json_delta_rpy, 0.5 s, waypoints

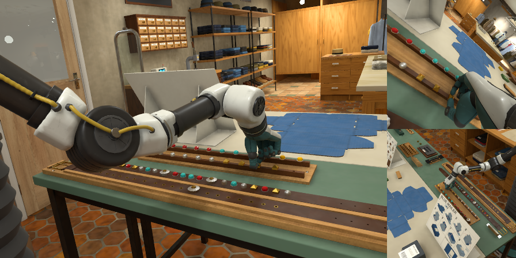R 585 -446 20, 0 0 -100, 100 0 0, 2, tips 18 34 106, 19 58 108, 6 43 73, -10 40 65, -21 39 58. Base. Camera -107 -703 343, 81 53 -27, 52 -85 -10

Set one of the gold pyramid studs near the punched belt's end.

{"arm": {"position": {"x": -3.7, "y": -0.9, "z": 20.6}, "grip": 0.00, "thumb": {"thumb_x": 0.0, "thumb_y": 5.0, "thumb_z": -2.0}, "index": {"index_x": 0.0, "index_y": -5.0, "index_z": -2.0}, "middle": {"middle_x": 0.1, "middle_y": 0.1, "middle_z": -6.0}, "ring": {"ring_x": 0.1, "ring_y": -0.2, "ring_z": -5.9}, "little": {"little_x": 1.1, "little_y": 1.0, "little_z": -3.8}}, "base": {"forward": 0.0, "left": 0.1, "turn_left": 0.0}}
